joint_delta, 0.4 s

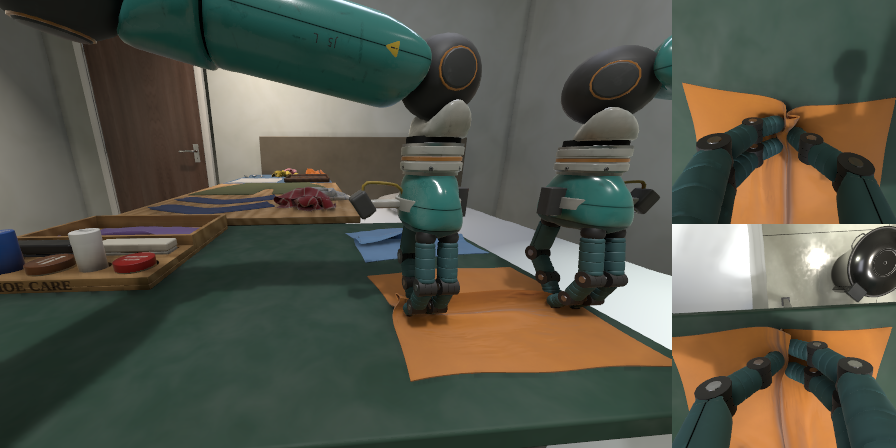R joints 87 78 -68 109 88 -81 -133, 479 -281 818, -1 0 -100, -100 -8 1, 0, tips 0 -8 145, 12 10 147, -12 7 146. L joints 114 21 -86 81 -87 79 89, 460 -96 820, 0 0 -100, 100 9 0, 2, tips 0 11 146, 12 -8 146, -12 -8 146. Torso joints 407. Base. Head 0 15. Camera 192 0 984, 97 0 -26, 0 -100 0

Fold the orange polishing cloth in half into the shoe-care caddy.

R501501501501501500500500t500500500i500496499m500499500 L501500503497505503496498t500499500i500502499m500502499
